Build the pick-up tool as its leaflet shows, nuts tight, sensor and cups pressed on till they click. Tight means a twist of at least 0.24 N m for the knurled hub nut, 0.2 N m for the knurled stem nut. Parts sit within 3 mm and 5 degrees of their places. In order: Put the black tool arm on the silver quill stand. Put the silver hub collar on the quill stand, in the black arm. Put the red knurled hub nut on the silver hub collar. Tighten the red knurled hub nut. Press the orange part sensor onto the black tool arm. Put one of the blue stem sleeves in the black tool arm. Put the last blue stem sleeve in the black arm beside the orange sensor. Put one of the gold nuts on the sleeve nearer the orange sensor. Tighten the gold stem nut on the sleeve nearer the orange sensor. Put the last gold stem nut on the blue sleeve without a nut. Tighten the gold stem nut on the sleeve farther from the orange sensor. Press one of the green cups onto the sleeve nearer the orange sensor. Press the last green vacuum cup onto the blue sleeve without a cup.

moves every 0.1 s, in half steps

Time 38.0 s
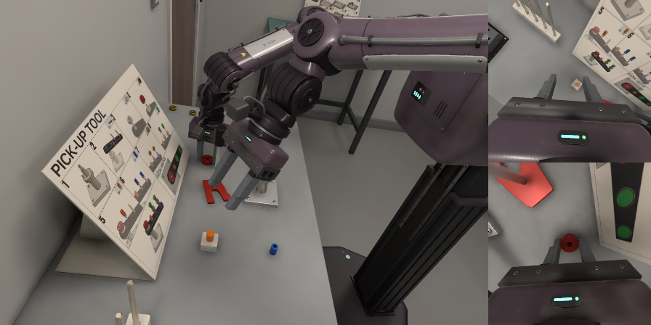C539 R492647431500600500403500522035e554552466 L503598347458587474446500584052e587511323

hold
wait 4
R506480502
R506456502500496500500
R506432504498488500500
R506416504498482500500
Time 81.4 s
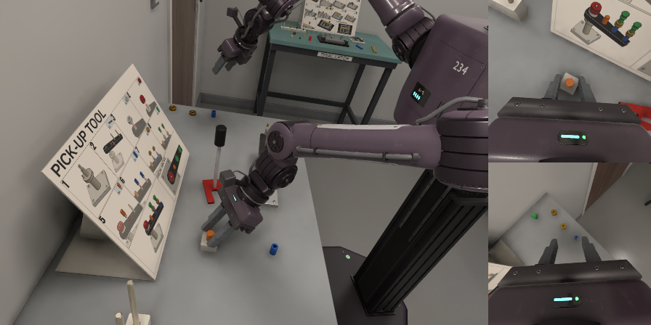C539 R494599489459584536567501574048e577509505 L499640356445580477463501593034e576543322

hold
hold
hold
hold
hold
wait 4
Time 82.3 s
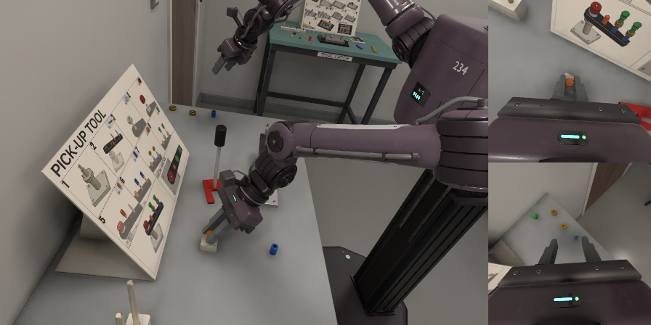C539 R494599489459584536567501574048e577509505 L499640356445580477463501593015e576543322

L504486500
L504474500
L502468498
L504468500
L508466504500502500500
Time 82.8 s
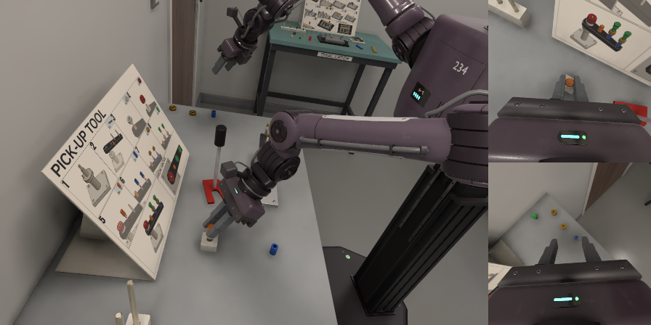C539 R494599489459584536567501574048e577509505 L499634356445580477463501593015e577540321

L514462514500506500500
L531458536500512500500
L547454555500514500500
L555456567500514500500e498470516
L555460577500514500500
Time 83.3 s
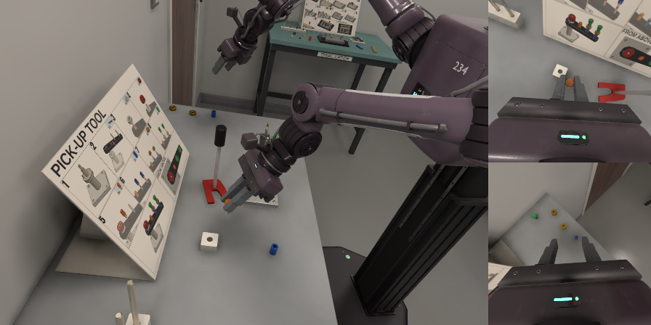C539 R494599489459584536567501574048e577509505 L508623368442580484473500596015e579533320

L555464579500514498500
L555466581500514498500
L555470581500514500500
L557472583500514500500
L557474585500516500500e487468560
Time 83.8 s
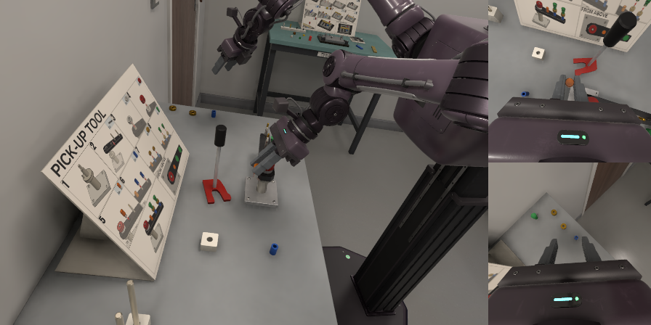C539 R494599489459584536567501574048e577509505 L523614391441580492487500599015e576527331

L555480585500516500500e491460570
L553490583500518500500e491476564
L549498579500518500500e495480562
L541514563502518500500e499480558
L529530544500516500500
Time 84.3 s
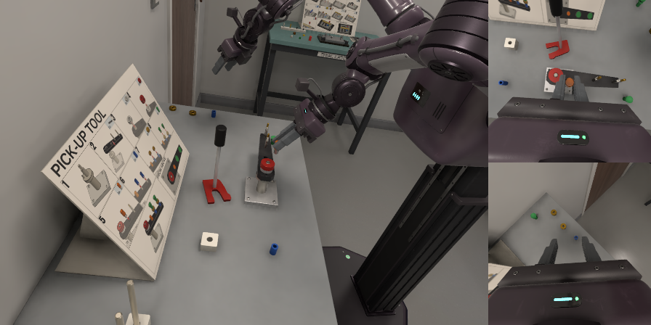C539 R494599490459584536567501574048e577509505 L536613413440580501503501600015e574519349

L516532522500510500500
L506528506502504500500
L502516498
hold
hold
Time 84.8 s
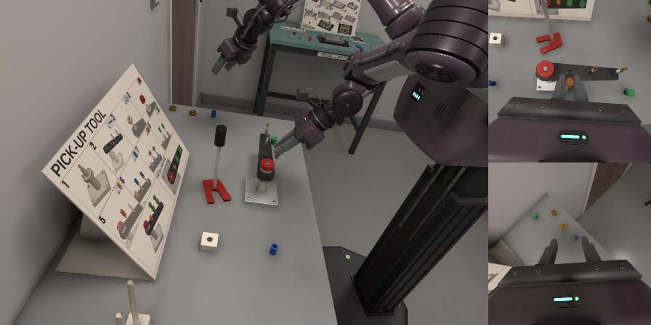C539 R494599489459584536567501575048e577509505 L538619416440580504508500600015e572522352

hold
L500498498
L496498498
L492500498
L490500500
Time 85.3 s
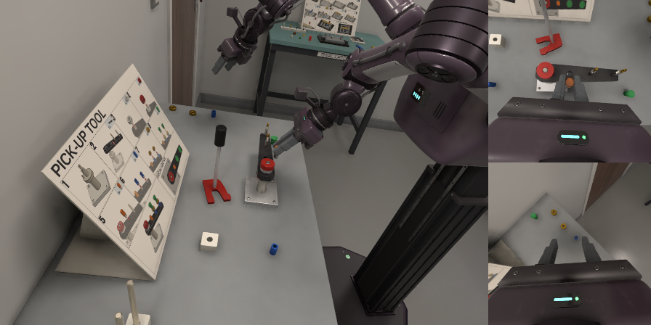C539 R494599490459584536567501574048e577509505 L537619416440580504508500600015e572522352

L490498500
L492498498
L492498498
L492498500
L492500500
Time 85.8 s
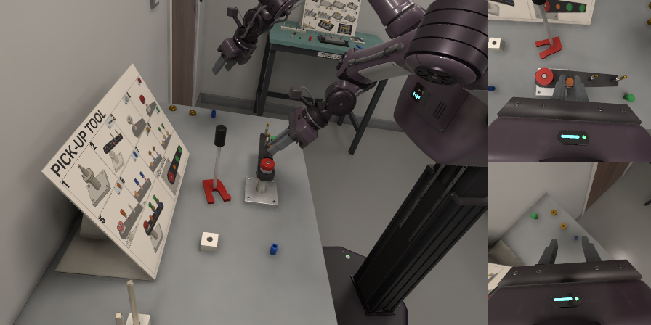C539 R494599489459584536567501574048e577509505 L534619416440580504508500600015e572523352

L492500500
L492500498
L492500498
hold
L500500498
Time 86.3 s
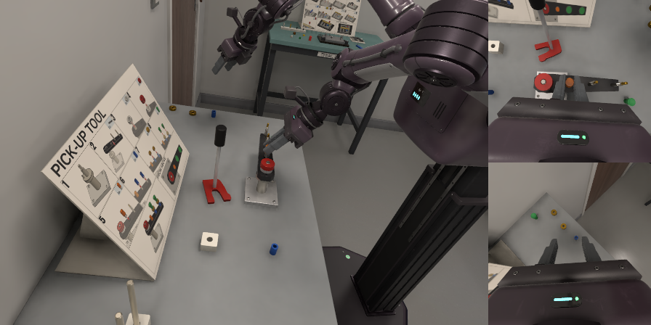C539 R494599489459584536567501574048e577509505 L531620417440580504508500600015e572523351

L502504498
L502508498
L502510498
L504510500
L504510498
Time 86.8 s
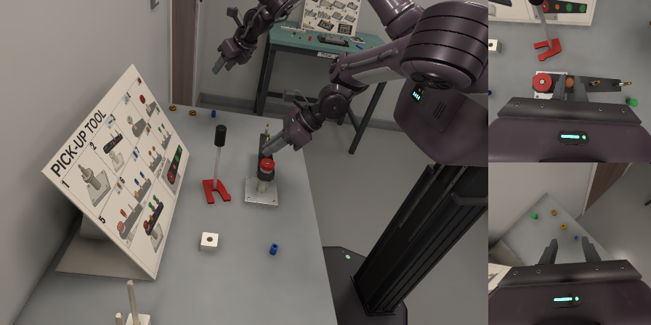C539 R494599490459584536567501574048e577509505 L531622417440580504508500600015e571525352

L504508498
L504508498
L504508498
hold
hold
L504500498500500500515
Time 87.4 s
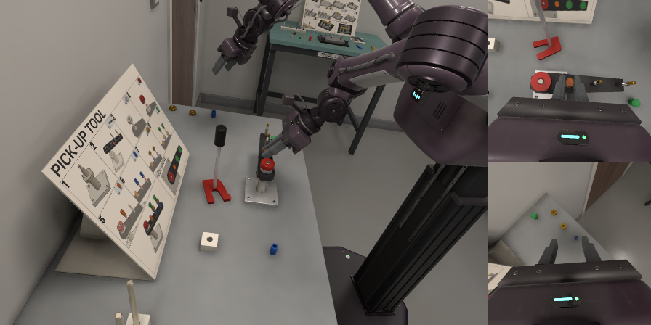C539 R494599489459584536567501574048e577509505 L531624417440580505508500600015e571526352

L504498498
hold
hold
hold
hold
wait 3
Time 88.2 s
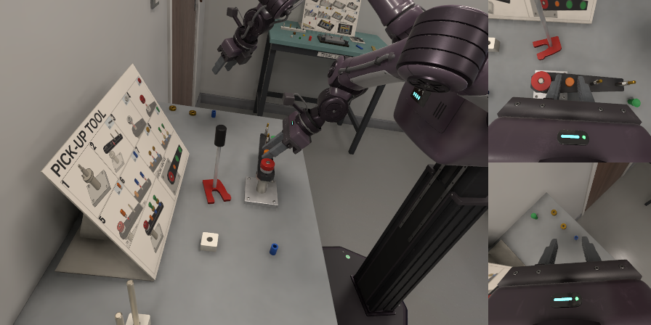C539 R494599490459584536567501574048e577509505 L531624417440580504508500600030e571526352

hold
L502498498
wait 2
L502480498
L502462496
L508460486e512474482
L516468470500500500503e514476470
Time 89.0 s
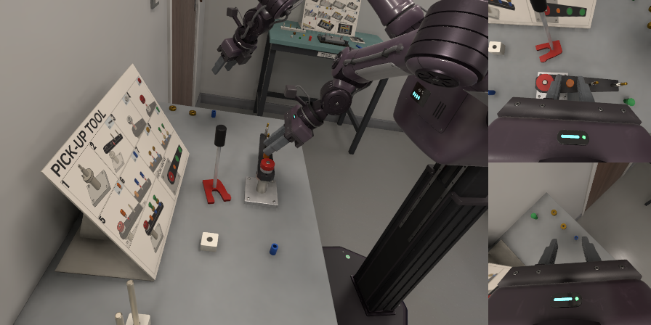C539 R494599490459584536567501574048e577509505 L531618415440580505508500600030e572522350

L519482444e517484446
L521496420e521492424
L519508404e527500410
L515516400e533508404
L513522400e541514401
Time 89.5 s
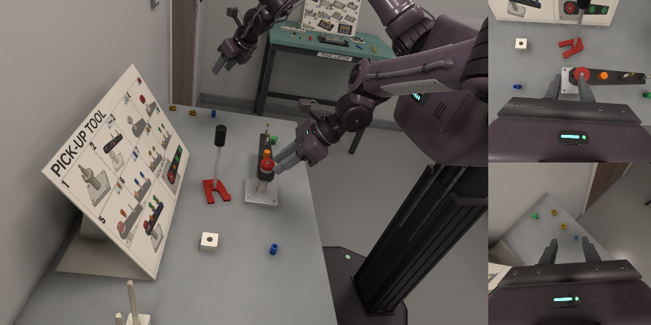C539 R494599489459584536567501575048e577509505 L536618394440580505508500600033e580520329

L509524400500500498500
L505526402500502498500e562550387
L503530404e574580381
L501534406500500498500e580588397
L499532414e579572423
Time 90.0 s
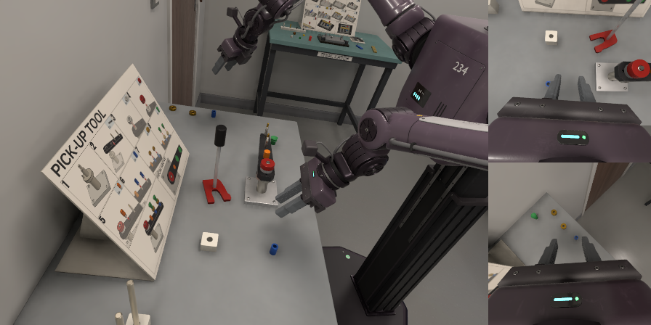C539 R494599489459584536567501575048e577509505 L536626367442581505509500600033e598535299

L497530432e563554449
L497528452e542532471
L500526476e520520488
L502522492
L502514498
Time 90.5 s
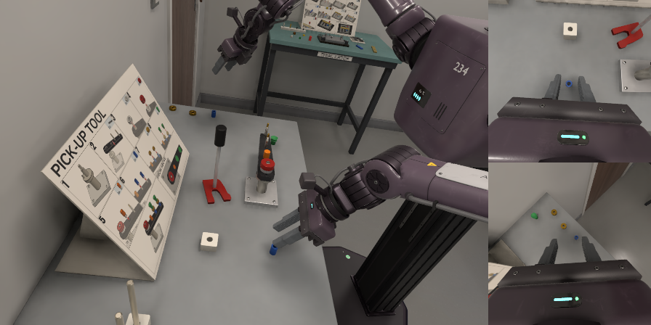C539 R494599489459584536567501574048e577509505 L536634355442581505509500600033e609544291

hold
hold
hold
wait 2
L500498504
hold
